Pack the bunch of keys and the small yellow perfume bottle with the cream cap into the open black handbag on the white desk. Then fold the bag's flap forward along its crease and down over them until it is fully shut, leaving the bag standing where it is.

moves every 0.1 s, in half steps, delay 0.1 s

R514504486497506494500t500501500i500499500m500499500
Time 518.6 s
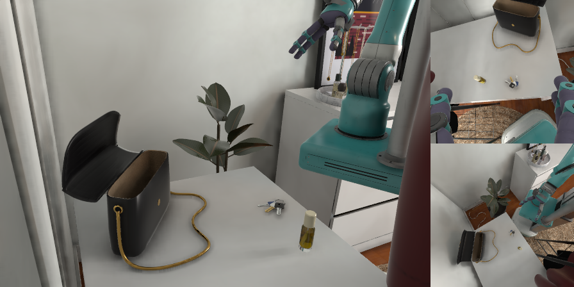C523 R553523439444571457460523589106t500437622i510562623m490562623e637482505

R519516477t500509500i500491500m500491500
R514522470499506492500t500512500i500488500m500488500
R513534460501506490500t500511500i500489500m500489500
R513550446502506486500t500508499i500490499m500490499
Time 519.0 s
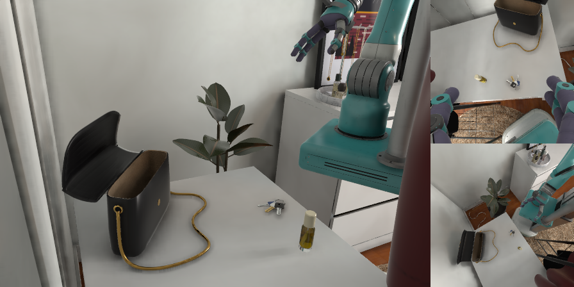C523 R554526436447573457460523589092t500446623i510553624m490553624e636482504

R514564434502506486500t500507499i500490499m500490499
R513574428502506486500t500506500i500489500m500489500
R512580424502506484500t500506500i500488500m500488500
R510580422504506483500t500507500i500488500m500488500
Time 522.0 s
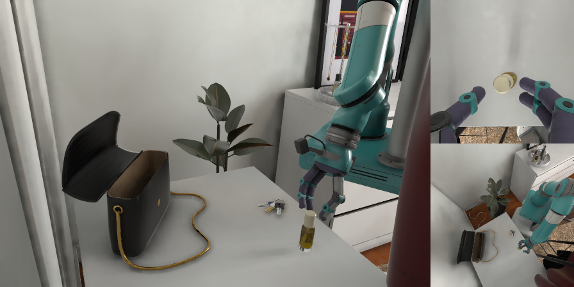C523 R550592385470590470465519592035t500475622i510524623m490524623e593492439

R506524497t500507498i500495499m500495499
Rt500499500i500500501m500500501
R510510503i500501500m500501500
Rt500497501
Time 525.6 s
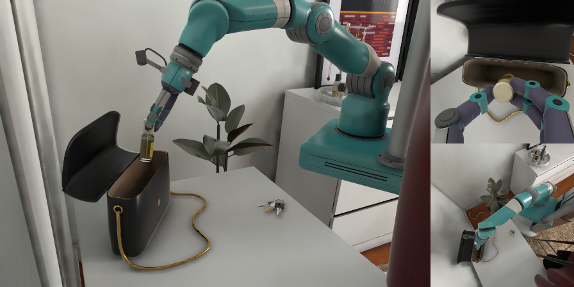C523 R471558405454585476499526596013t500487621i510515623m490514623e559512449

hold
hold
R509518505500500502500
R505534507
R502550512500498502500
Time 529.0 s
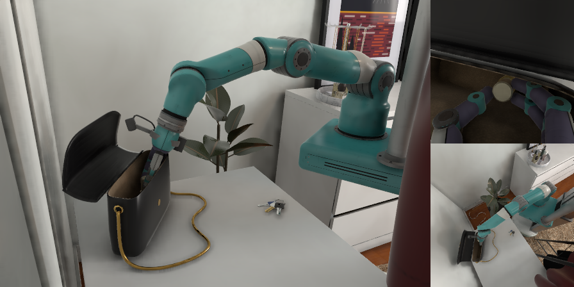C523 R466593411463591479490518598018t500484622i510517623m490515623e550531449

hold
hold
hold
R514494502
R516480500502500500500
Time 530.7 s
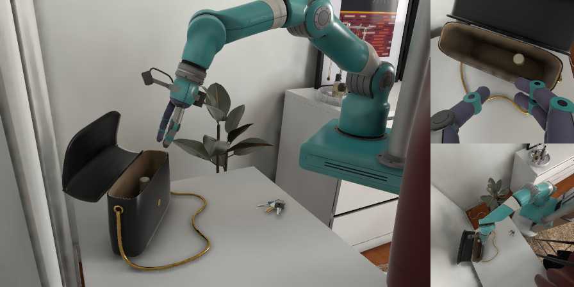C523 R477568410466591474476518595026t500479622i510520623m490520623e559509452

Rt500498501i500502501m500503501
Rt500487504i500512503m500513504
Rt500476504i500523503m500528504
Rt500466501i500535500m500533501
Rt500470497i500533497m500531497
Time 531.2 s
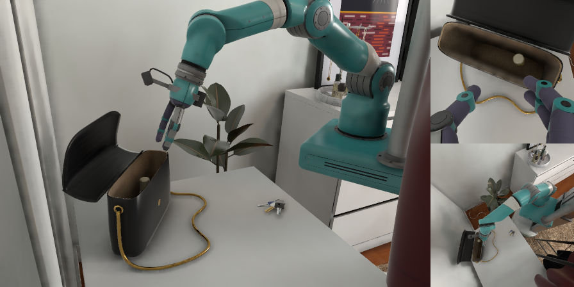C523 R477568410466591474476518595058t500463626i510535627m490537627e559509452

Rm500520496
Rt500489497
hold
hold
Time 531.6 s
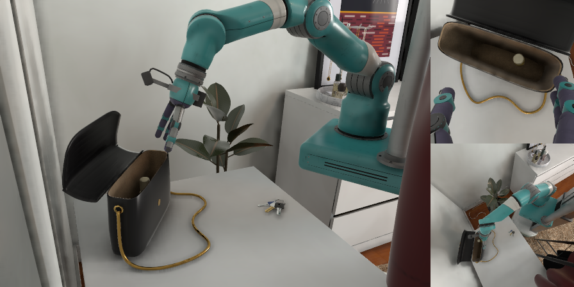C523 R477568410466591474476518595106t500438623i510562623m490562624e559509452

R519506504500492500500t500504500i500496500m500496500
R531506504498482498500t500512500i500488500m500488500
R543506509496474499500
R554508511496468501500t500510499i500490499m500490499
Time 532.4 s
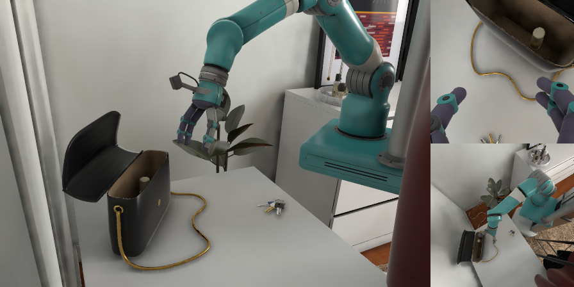C523 R493570412475588460444521580074t500453622i510541621m490542622e567497458

R566510510495466509500t500507494i500496494m500495494
R564510510497466510500t500508491i500496494m500496494
R564510510497464510500t500506493
R564510510497462508500t500504495m500498497
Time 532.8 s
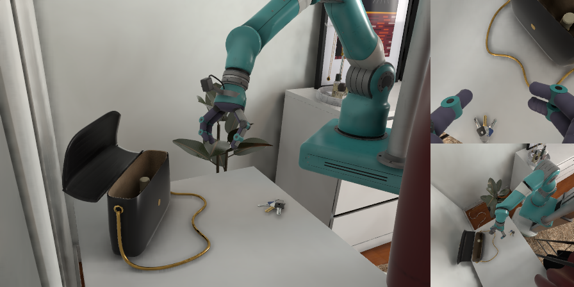C523 R506572415479585451424518563055t500462616i510532611m490532612e574490463

R562510510495464509500t500502497
R562512508495464507500t500503497
R558512509495464507500i500499500m500499500
R555514507493462509500t500504501i500497499m500497499
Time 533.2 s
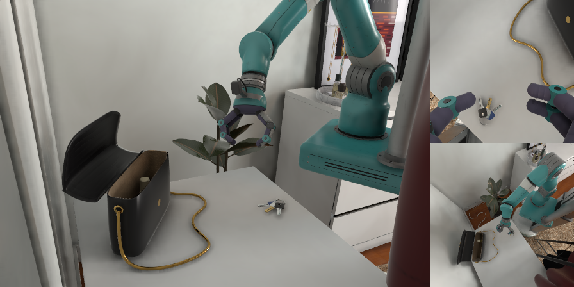C523 R519574418488582444409514540050t500466611i510531610m490531610e578486466

R551518508493462509500t500501499i500501500m500501500
R547522506493464507500t500500498i500501500m500501500
R545526504493464507500
R541530505491464507500
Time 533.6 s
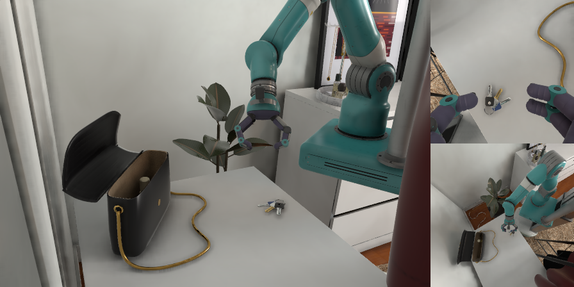C523 R530577420499578438401510514048t500468609i510531609m490531610e579485468

R537534505491464507500
R533538504491464509500
R529542502493464509500
R524544501493466509500
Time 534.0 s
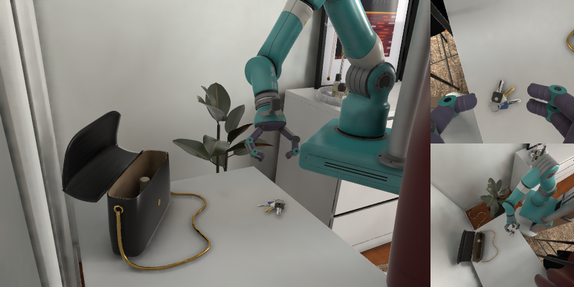C523 R537584421512575434401504487049t500468609i510531609m490531610e574488468

R520550501491466509500
R516554500491464511500
R510556499491464511500
R508556499491468511500
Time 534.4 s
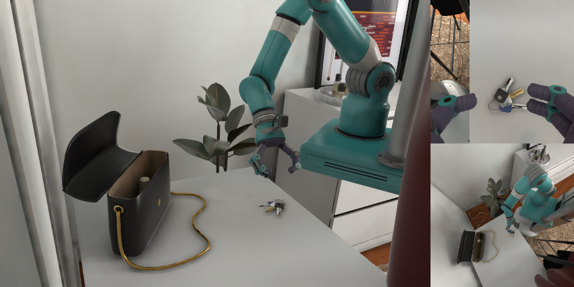C523 R541595422524572435408495461049t500468609i510531609m490531610e565495466

R506548497491474509500
R504538498493480509500
R504522498
hold
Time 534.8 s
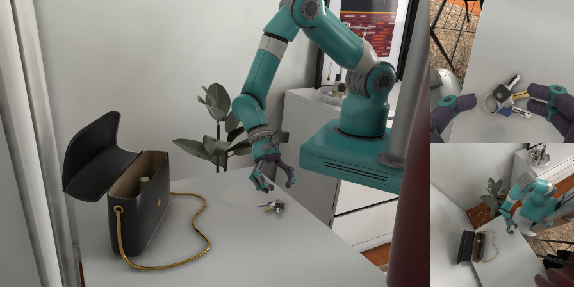C523 R541604422531570436417487446049t500468609i510531609m490531610e557504465

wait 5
R503502496
hold
hold
hold
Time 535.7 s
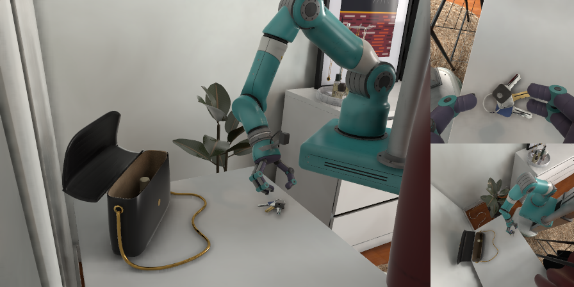C523 R541604422531570436417487446049t500468609i510531609m490531610e557505464

R503510496494498497500t500502500i500499500m500499500
R505520493487498496500t500504499i500497499m500497499
R505532493485498494500t500501500i500499500m500499500
R507538495485498492500
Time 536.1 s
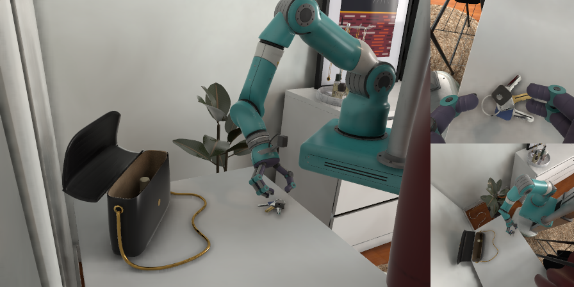C523 R541607421533565432417486446045t500470608i510529609m490530610e555508465

R505536495t500499500i500501500m500501500
R504526498496500499500
R504514498
hold
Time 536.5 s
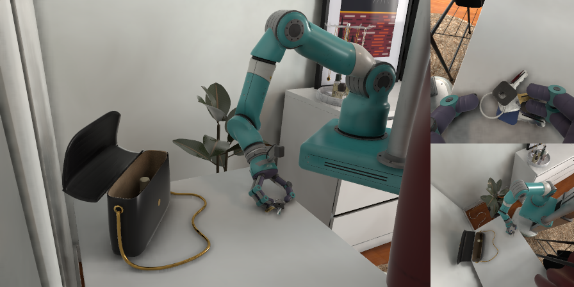C523 R542612421536560429417486446046t500469608i510530609m490530610e549516465

hold
Rt500505500i500496500m500496499
Rt500512501i500488500m500489500
Rm500488500
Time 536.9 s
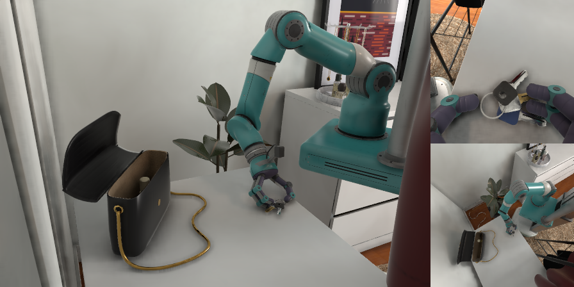C523 R542613421536560429417486446043t500471608i510529609m490530609e549517465

Rt500501500i500499500m500498500
Rt500503497i500500499m500494498
Rt500508494i500497497m500489495
R504502498t500510494i500493496m500488495
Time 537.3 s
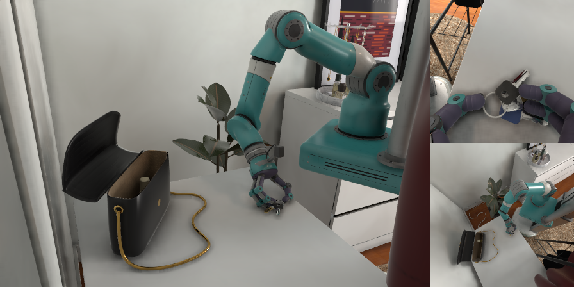C523 R542613421536560429417485446035t500476608i510522609m490528609e549517465

R503488496504504498500t500512495i500492497m500486496
R501472492506506497500t500512495m500485496
R490454485505512495500t500511496m500485495
R477442479505520493500t500506498i500500501m500486496
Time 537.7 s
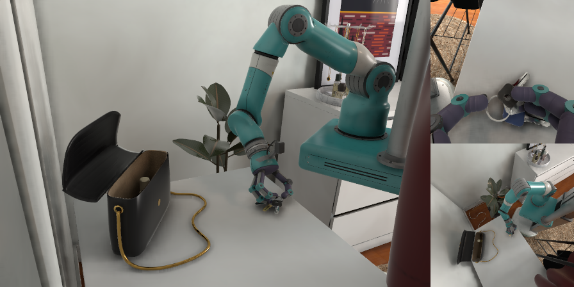C523 R541608420534562429415488448028t500479607i510515605m490529610e551513465

R466442472505526491500t500504499i500502502m500487496
R459446467505532489500t500506497i500501501m500486495
R457454465502534486500t500508496m500485495
R459460467502534484500t500510495i500498499m500485494
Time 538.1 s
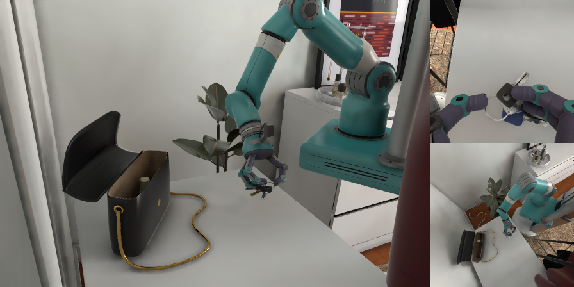C523 R532596415524563426406497467028t500479608i510515607m490528610e557505464

R462462469502534482500t500511495i500497499m500484494
R462462469502534482500
R460462469502534484500t500512494i500496499m500481493
R460462469502534484500t500512494
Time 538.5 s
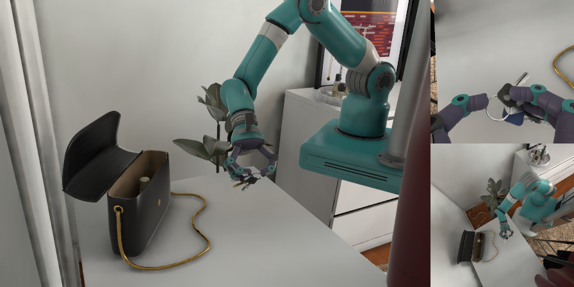C523 R523587408513561422401511491026t500479608i510513606m490528610e560502463

R460462469502534482500
R460462469502534482500
R458464473502534484500
R458466475502534484500t500508496i500502501m500482493
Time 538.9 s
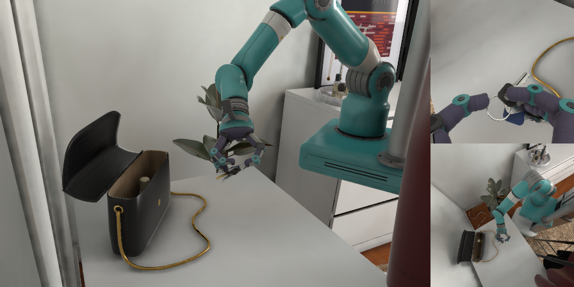C523 R513579402502562421404524516025t500480608i510510605m490529611e562500462

R457470477502534484500t500504498i500505502m500485494
R453474480502534484500m500485495
R452476484502536486500m500486495
R452478488504536485500
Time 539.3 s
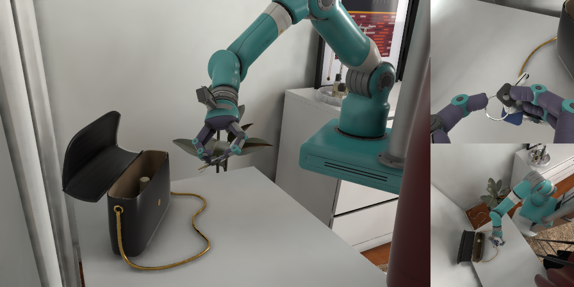C523 R502572398490564423415535540028t500478609i510514607m490527610e563499460

R452482490502534484500t500507497
R451488494500536484500t500506498m500489496
R447492499500536486500
R448492501500536486500t500507497m500488495
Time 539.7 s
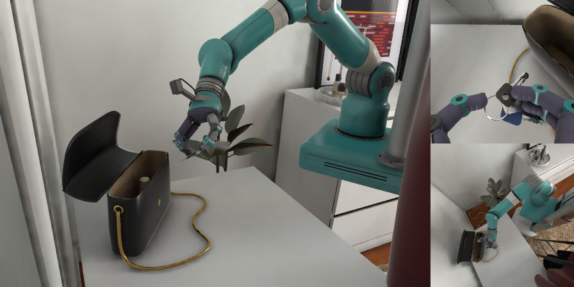C523 R490568397479567429433543560028t500478609i510515607m490527610e562501458

R446496503500536486500
R446500507500536488500t500509496i500499500m500487495
R447502511499536490500t500510495i500497499m500485494
R449504513497536490500t500512494m500484493
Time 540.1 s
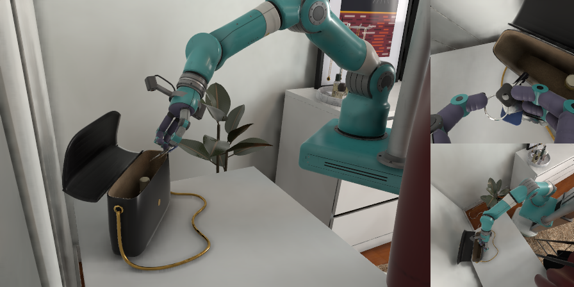C523 R477567398468570436455549575028t500478609i510515607m490527610e558507457

R459506511497530492500t500513493i500496498m500483492
R473506508497522494500t500512494i500498499m500484493
R490504503500512498500t500507497i500502501m500487495
R502502502500506500500t500505498i500504502m500488496
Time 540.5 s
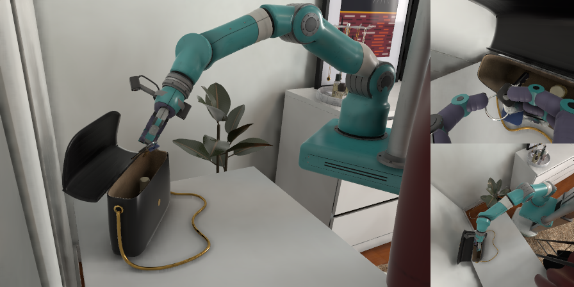C523 R468568400460570441473552581026t500479609i510512606m490527610e555513456

Ri500504502
hold
R508504499
R506514497498500496500
R503526496497502490500
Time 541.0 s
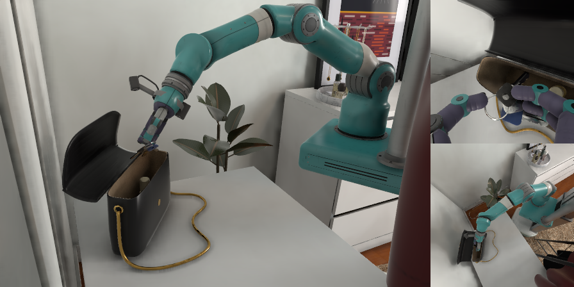C523 R467568400459570442474552581028t500478609i510515608m490527610e555513456

R503538494496502484500
R505546489498504484500
R504548487501504490500
R506546487503504494500
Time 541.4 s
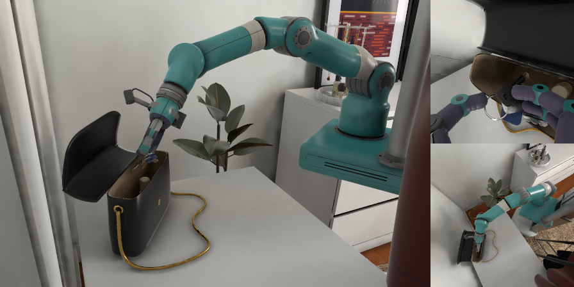C523 R466575399465573441481556580028t500478609i510516608m490527610e551521455

R511538489506502497500
R513532490506502501500
R513528490507502505500
R513526490507502507500
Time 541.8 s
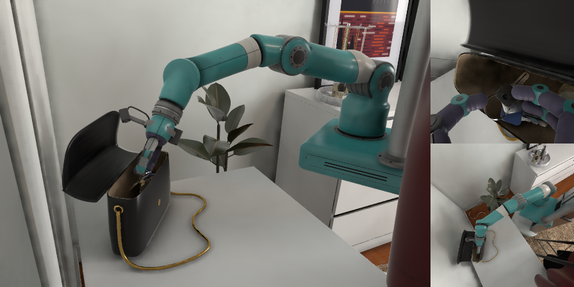C523 R465583396466576444484554583028t500478609i510516608m490527610e549531452

R513524490509502505500
R513520494509502505500
R514514498
hold
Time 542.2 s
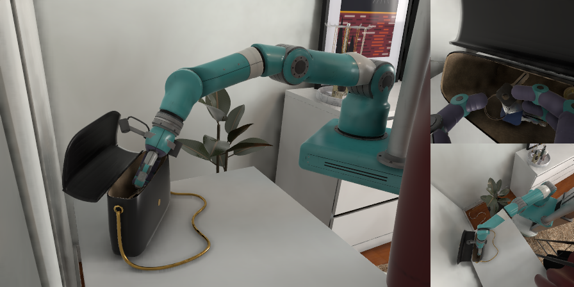C523 R465588393463577449483548586028t500478609i510516608m490527610e549535449

hold
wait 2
Rt500505498m500491497
Rt500502499m500497499
Rt500499500i500501500m500501500
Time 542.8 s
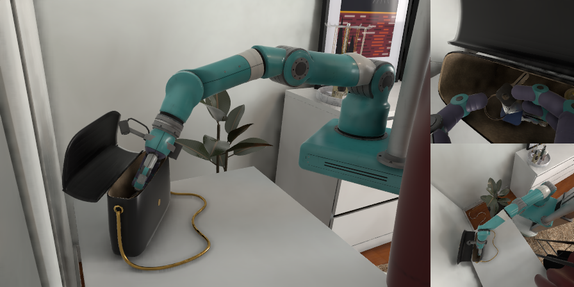C523 R465588392462577449483548586028t500478609i510516608m490527610e549536448

Rt500497500i500502500m500502500
Rt500496500i500504500m500504500
Rt500492500i500511501m500507502
Ri500511501m500503499
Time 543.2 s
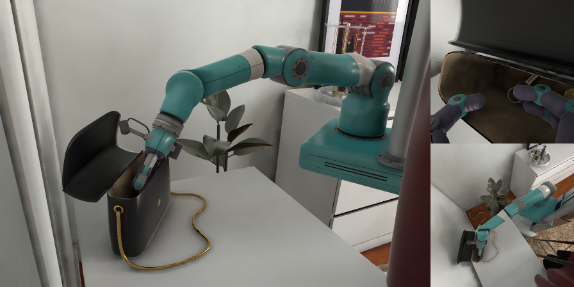C523 R465588392462577449483548586034t500475609i510518608m490529611e549536448

Rt500496499m500499498
Rm500497498
hold
hold
hold
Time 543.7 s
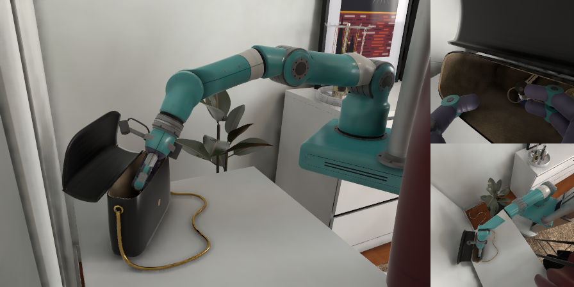C523 R465588392462577449483548586044t500470608i510528609m490529609e549536448

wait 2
R515490510498498502500t500499500i500502501m500501500
R516474514497498504500
R516450518497498504500i500502500
R517436520497496504500
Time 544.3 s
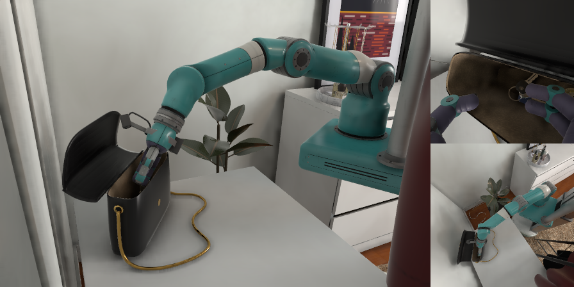C523 R465584394461576448481549585045t500469608i510529609m490530609e550531449

R513432525504492512500
R510434527510490519500
R505448522517488522500
R502462516523486523500
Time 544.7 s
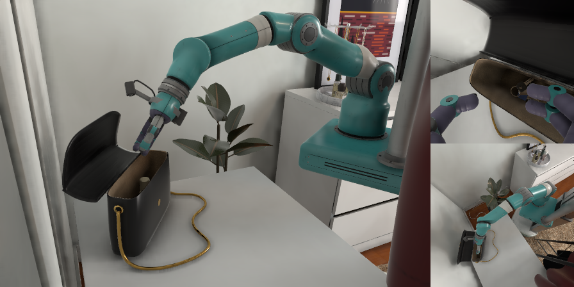C523 R466569399457574448471543585046t500469608i510530609m490530609e553518453

R500474514525488525500
R500478514525488525500
R500478512525488525500
R500480512527490525500
